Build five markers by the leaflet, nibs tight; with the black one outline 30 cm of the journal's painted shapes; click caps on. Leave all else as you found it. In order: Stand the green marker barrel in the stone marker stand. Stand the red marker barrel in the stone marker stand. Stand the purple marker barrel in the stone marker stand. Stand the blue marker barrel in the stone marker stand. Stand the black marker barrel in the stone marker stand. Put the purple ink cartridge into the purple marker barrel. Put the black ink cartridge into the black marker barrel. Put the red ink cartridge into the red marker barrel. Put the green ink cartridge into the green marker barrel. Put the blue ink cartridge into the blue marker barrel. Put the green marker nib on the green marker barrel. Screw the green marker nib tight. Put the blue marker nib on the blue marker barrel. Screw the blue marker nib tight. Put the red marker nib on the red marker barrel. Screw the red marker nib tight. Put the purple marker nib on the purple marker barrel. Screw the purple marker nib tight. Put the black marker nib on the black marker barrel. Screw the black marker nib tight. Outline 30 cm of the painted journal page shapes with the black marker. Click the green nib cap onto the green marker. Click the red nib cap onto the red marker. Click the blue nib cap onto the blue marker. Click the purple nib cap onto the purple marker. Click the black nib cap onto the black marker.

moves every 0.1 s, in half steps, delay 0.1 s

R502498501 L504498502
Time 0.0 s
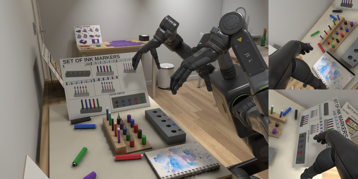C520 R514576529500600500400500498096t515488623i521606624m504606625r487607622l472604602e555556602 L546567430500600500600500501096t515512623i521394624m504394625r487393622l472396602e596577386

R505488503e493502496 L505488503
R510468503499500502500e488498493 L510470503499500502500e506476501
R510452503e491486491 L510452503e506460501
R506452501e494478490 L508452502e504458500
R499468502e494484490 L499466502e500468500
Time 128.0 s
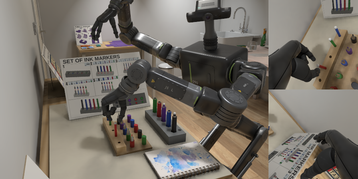C520 R465541547500600500419500441096t515488623i521606624m504606625r487607622l472604602e491547617 L480603448501600500596499471011t515472624i515434626m506457574r490460566l478461559e574581423

hold
L504508497502500501500
L504516497502498501500t500498500i500503500
L504520497t500496500i500506500
L503516499
Lt500496500i501506500e504500497
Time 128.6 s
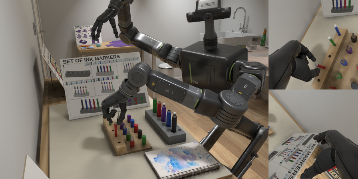C520 R465541547500600500419500441096t515488623i521606624m504606625r487607622l472604602e491547617 L480606448500600500596500472009t515470624i515437626m506457574r490460566l478461559e575583423

L502502501t500496500i501506500
Li501506500
Lt500496500i501506500
Lt499500500i500504499
Lt500496499i500506498r500500499
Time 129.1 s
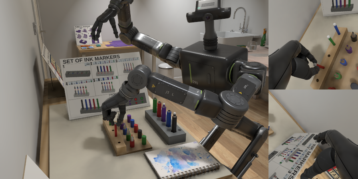C520 R465541547500600500419500441096t515488623i521606624m504606625r487607622l472604602e491547617 L480607448500600500596500472001t515466624i516444626m506457574r490460566l478461559e575582423

Lt501491497i501509496m500500497r500500497l501499498
Lt502487496i502510496
Lm500500497r500500497l501499497
L504490500t501488496i502511496m500500497r500500497
L504476500i502512496m500500497l501500498
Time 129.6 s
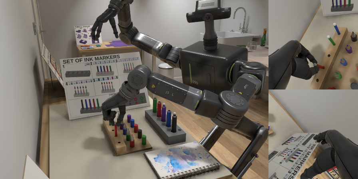C520 R465541547500600500419500441096t515488623i521606624m504606625r487607622l472604602e491547617 L480607448500600500596500472000t515465624i516446626m506456571r490460563l479460557e575583423

L506458501m500500497r500500497l500500498
L511442506
L525434521500496500500m500500497r500499497l500500498
L549436540500494500500
L568442555500492500500m500500497r500499497l500499498
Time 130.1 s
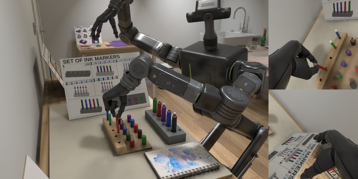C520 R465541547500600500419500441096t515488623i521606624m504606625r487607622l472604602e491547617 L482597450500600500596500472000t515464624i517446626m506456567r490460559l479460554e575578423

L579450564500490500500e528476481
L582454568500490500500t502489497m500499498r500499498l500499498e525472484
L582460570500490500500e520474488
L581464572501492498500e513474493
L581466572501492498500
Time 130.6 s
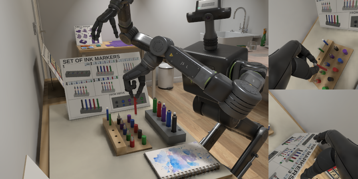C520 R465541547500600500419500441096t515488623i521606624m504606625r487607622l472604602e491547617 L501585466499600500598501480000t515464624i517446626m506455564r490458556l478459551e581571418

L584468571501490498500
L583474569500490500500
L575484564500492500500
L564494553501494498500
L545506538501496498500
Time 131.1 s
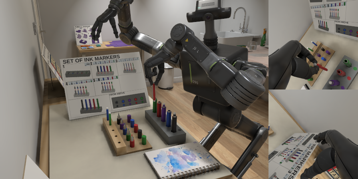C520 R465541547500600500419500441096t515488623i521606624m504606625r487607622l472604602e491547617 L520578483499600499599501488000t515464624i517446626m506455563r490458556l478459551e582564419

L525516521
L511518508
hold
hold
hold
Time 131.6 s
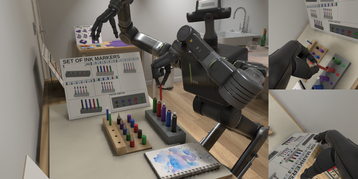C520 R465541547500600500419500441096t515488623i521606624m504606625r487607622l472604602e491547617 L526582489499600500600500490000t515464624i517446626m506455563r490458556l478459551e581564420

L503498499502500501500
L500498500502500505500
L498500499502500508500
L500504500503500506500
L501508498
L503508499
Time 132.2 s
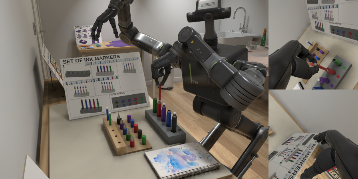C520 R465541547500600500419500441096t515488623i521606624m504606625r487607622l472604602e491547617 L525582489496600501599504490000t515464624i517446626m506455563r490458556l478459551e582565419

L503508499
L502508501499500502500
L503508499
hold
hold
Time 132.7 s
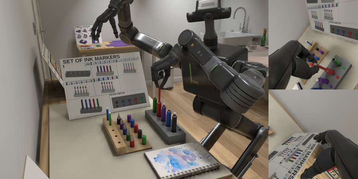C520 R465541547500600500419500441096t515488623i521606624m504606625r487607622l472604602e491547617 L525585489495600501599505490000t515464624i517446626m506455563r490458556l478459551e582567418

hold
L502508501
L504518502
L504532500
L503538499
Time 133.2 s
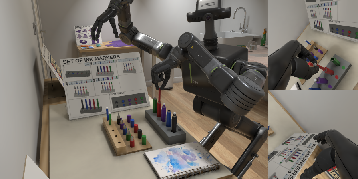C520 R465541547500600500419500441096t515488623i521606624m504606625r487607622l472604602e491547617 L525587489495600501599505490000t515464624i517446626m506455563r490458556l478459551e582568418

L503544499
L503544499e507522495
L503538499
L503530499
L502520501
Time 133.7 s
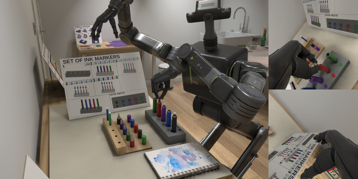C520 R465541547500600500419500441096t515488623i521606624m504606625r487607622l472604602e491547617 L525598489495600501599505490000t515464624i517446626m506455563r490458556l478459551e583574417

L503514499
hold
L503500499
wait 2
Lt501494499i500506498
Lt499500500i500501500
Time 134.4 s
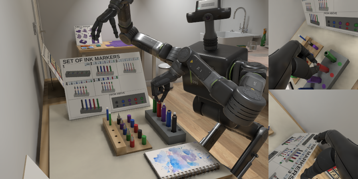C520 R465541547500600500419500441096t515488623i521606624m504606625r487607622l472604602e491547617 L525601489495600501599505490000t515464624i517446626m506455563r490458556l478459551e584577417

Lt500501500i500499500
Lt500502500i500499500
Li500498499
Lt500502500i500497500
Lt500507500i499491500m500500502r500501504l500500502
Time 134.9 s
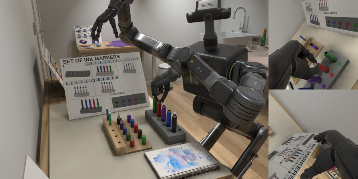C520 R465541547500600500419500441096t515488623i521606624m504606625r487607622l472604602e491547617 L525601489495600501599505490002t515467625i516444626m506455563r490458556l478459551e584577417

Lt500506500i499492500m500503504l500501503
Lt500503500m500501507r500501507l501502506
Lt500499500m500500504r500501505
Lt500499500m500500503r500501504l500500503
L503488499i499499500m500500502r500500502l500500502
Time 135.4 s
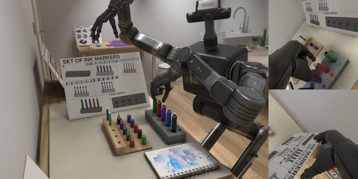C520 R465541547500600500419500441096t515488623i521606624m504606625r487607622l472604602e491547617 L525601489495600501599505490011t515472625i516435626m506457569r490460563l479461557e584577417

L503474499t500501500m500500502r500500502l500500502
L487464495500502500500m500500502
L466460488498504499500m500500502
L437468477499506497500m500500502
L414480469499508497500m500500502
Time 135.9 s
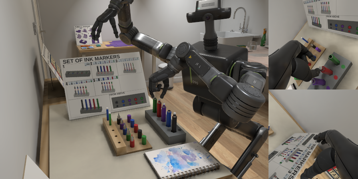C520 R465541547500600500419500441096t515488623i521606624m504606625r487607622l472604602e491547617 L522595488495600501599505489011t515472625i515434626m506457572r490460566l478461559e582574417

L401494464499510497500m500499502
L398502462498512499500
L398506462500512500500
L398510462500510500500e464504528
L401516464498510499500
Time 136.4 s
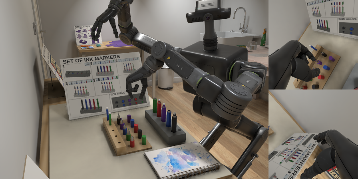C520 R464541547500600500419500441096t515488623i521606624m504606625r487607622l472604602e491547617 L498593479499600501598501480012t515472625i515434626m507456574r490460566l478461559e575575422

L405520466497510501500
L418526471499508502500
L436528476500506500500
L461526483500504500500
L482524492
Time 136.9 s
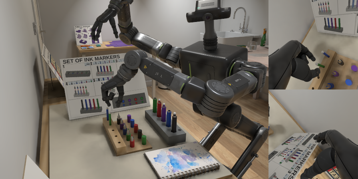C520 R464541547500600500419500441096t515488623i521606624m504606625r487607622l472604602e491547617 L475599471501600501596500473012t515472625i515434626m507456574r490460566l478461559e565576431

L495516497
hold
hold
hold
L503508499499502502500
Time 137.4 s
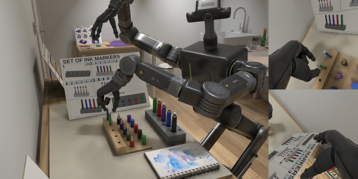C520 R465541547500600500419500441096t515488623i521606624m504606625r487607622l472604602e491547617 L473603470500600500596500472012t515472625i515434626m507456574r490460566l478461559e564578432

L503518499t500497500i501504500
L503522499t500494500i501507500
L502516501
L504510502t500495500i501507500
Lt500495500i501506500
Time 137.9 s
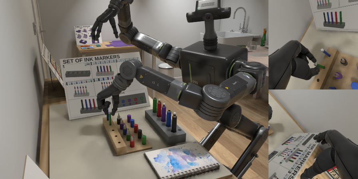C520 R465541547500600500419500441096t515488623i521606624m504606625r487607622l472604602e491547617 L472607470500600500596500471004t515467625i516440626m507456574r490460566l478461559e564580432

L503498499t500495500i501506500
Lt500497500i500506500
Lt500496498i500506498m500500499
Lt501491497i501510496m500500497r500499498l500500498
Lt501487495i502511495r500500497l501500497
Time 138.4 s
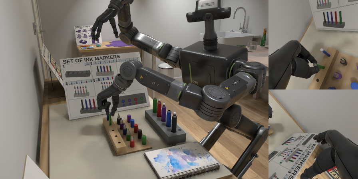C520 R465541547500600500419500441096t515488623i521606624m504606625r487607622l472604602e491547617 L473607470500600500596500471000t515466625i516446626m506456574r490460566l478461559e564581432

L503492499t502485495i502508496m500500497
L503478499m500500497r500500497l501499498
L504458500t502487496i502510496m500500497r500500497l501499498
L507440504500502500500t501489497m500500497l500500498e495462504
L521428512m500500497r500500497l500500498
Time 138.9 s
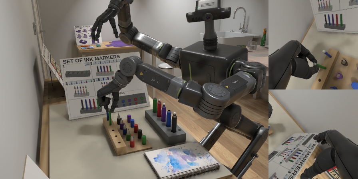C520 R465541547500600500419500441096t515488623i521606624m504606625r487607622l472604602e491547617 L473602470500600500596500471000t515463624i517444626m507456569r491460561l479460555e564579432

L544424524498504499500
L567430537500504500500i501512495m500500497r499499497l500499498
L580438546500506500500
L588450548m500500497l500499498
L592456553501504498500e521476482
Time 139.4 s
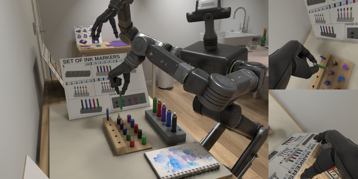C520 R465541547500600500419500441096t515488623i521606624m504606625r487607622l472604602e491547617 L486586479499600499594500467000t515464624i516445625m507456565r490459558l478459552e567570429

L594464554501506498500m500499498r500499499l500499499e520476484
L595470555
L595476555501506498500
L595482552r500499499
L585492549501504498500
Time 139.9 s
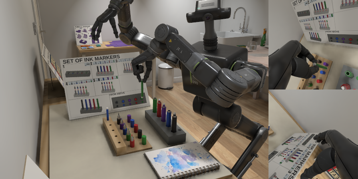C520 R465541547500600500419500441096t515488623i521606624m504606625r487607622l472604602e491547617 L509578492500600500593500463000t515464624i516445625m507455563r490458557l478458551e572565425

L569504540501504498500
L549514527
L529520514
L513516505500502500500
L506508501
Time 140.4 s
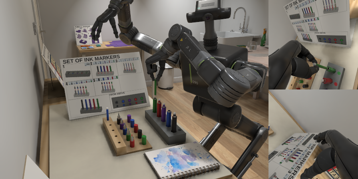C520 R465541547500600500419500441096t515488623i521606624m504606625r487607622l472604602e491547617 L522581500500600500592500462000t515464624i516445625m507455563r490458556l478458551e573564424

hold
hold
hold
L500498500
L497500501
L497504501
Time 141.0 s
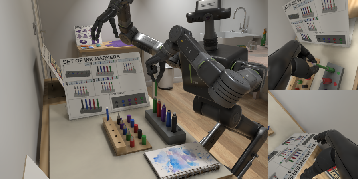C520 R465541547500600500419500441096t515488623i521606624m504606625r487607622l472604602e491547617 L522582500500600500592500461000t515464624i516445625m507455563r490458556l478458551e573565424

L500506500
L503506499
L503506499
L503508499
L503508499
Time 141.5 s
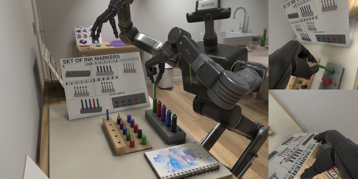C520 R465541547500600500419500441096t515488623i521606624m504606625r487607622l472604602e491547617 L521583500500600500592500461000t515464624i516445625m507455563r490458556l478458551e573566424

L503506499
hold
L504500500
hold
hold
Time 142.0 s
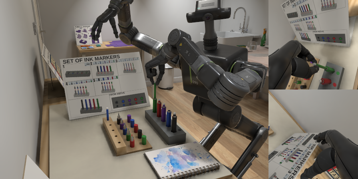C520 R465541547500600500419500441096t515488623i521606624m504606625r487607622l472604602e491547617 L521585500500600500592500461000t515464624i516445625m507455563r490458556l478458551e573567424

L503506499
L503518499499498502500
L503532499
L503540499
L504544500
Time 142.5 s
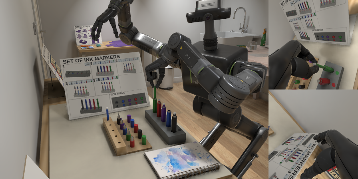C520 R465541547500600500419500441096t515488623i521606624m504606625r487607622l472604602e491547617 L521590500499600499592500462000t515464624i516445625m507455563r490458556l478458551e574569423

L503544499e507524495
L503538499
L503528499
L503520499
L503512499
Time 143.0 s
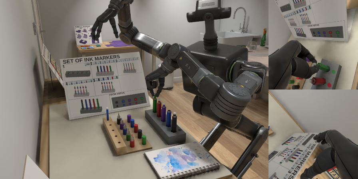C520 R465541547500600500419500441096t515488623i521606624m504606625r487607622l472604602e491547617 L522600500500600499592500462000t515464624i516445625m507455563r490458556l478458551e575575422

L503506499
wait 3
Lt501494498i501506498
Lt499500500i500501500
Lt500501500i500499500
Lt500502500i500499500
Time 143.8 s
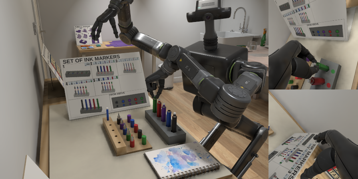C520 R465541547500600500419500441096t515488623i521606624m504606625r487607622l472604602e491547617 L522601500499600499592500462000t515464624i516444626m507455563r490458556l478458551e576577422

Lt501502500i500498500
Lt500503500i499497500
Lt500506500i499493500m500502503r500500503l501502502
Lt500504500m500502505r500501504l500501502
Lt500503500m500501508r500503504l501502506
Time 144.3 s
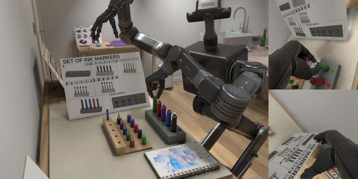C520 R465541547500600500419500441096t515488623i521606624m504606625r487607622l472604602e491547617 L522601500499600499592500462005t515468625i516440626m507455563r490458556l478458551e576577422

Lr500501505l500500504
Lm500500504l500501502
L503490499t500501500i500499500m500500502r500500504l500500502
L503478499m499500502r500500502
L491466495m499500502r500500502
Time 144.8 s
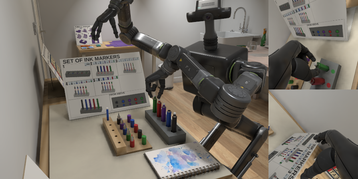C520 R465541547500600500419500441096t515488623i521606624m504606625r487607622l472604602e491547617 L522601500499600499592500462010t515471625i515435626m507457572r490459563l478460557e575576422

L472460489m500500502r500500502l500500502
L446466482500496500500
L421478473
L406490467500496500500l501501501
L399498463502494501500
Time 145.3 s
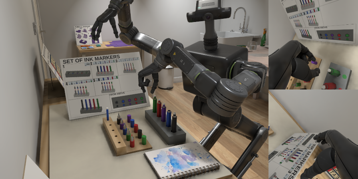C520 R465541547500600500419500441096t515488623i521606624m504606625r487607622l472604602e491547617 L511593497500600499593500463011t515472624i515435626m507457574r490460566l478460559e572573424

L398504462502494501500
L397510464500494500500e468500530
L399514463499494502500e466498534
L403516465499494502500e465502538
L414522469501494503500e468508537
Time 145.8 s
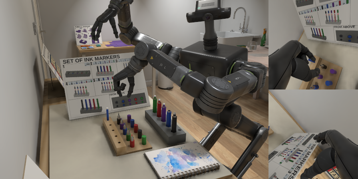C520 R465541547500600500419500441096t515488623i521606624m504606625r487607622l472604602e491547617 L485595487501600500595499467011t515472624i515435626m507457574r490460566l479461560e564573432

L431526476
L453528481
L476526489499498502500
L491520495
hold
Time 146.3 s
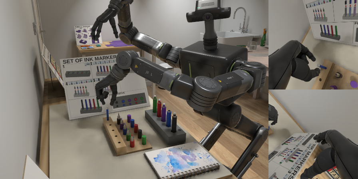C520 R464541547500600500419500441096t515488623i521606624m504606625r487607622l472604602e491547617 L469601482501600500595499470011t515472624i515435626m507457574r490460566l479461560e558575439

hold
hold
hold
L503508499
L503518499501498503500t500497500i500505500
L503522499t500495500i500507500
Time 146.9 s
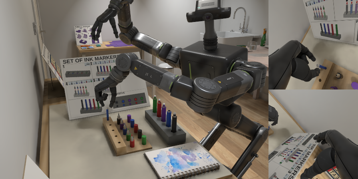C520 R465541547500600500419500441096t515488623i521606624m504606625r487607622l472604602e491547617 L469603482500600500596500471011t515472624i515435626m507457574r490460566l479461560e558576439

L503518499t500495500
Lt500495500i501507500
L502502501t500495500i501507500
Lt500495500i501507500
Lt500499500
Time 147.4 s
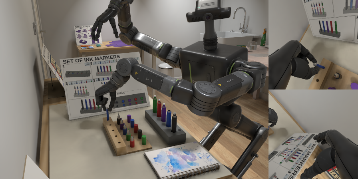C520 R465541547500600500419500441096t515488623i521606624m504606625r487607622l472604602e491547617 L469607482499600500596501471000t515466625i516443627m507457574r490460566l479461560e559579438

Lt501495498i501507497r500500499l500500499
Lt501490496i502511496m500500497r500500497l500500497
Lt501486495i502512495l501500497
L503488499m500500497r500500497
L503474499m500500497r500500497l501499497
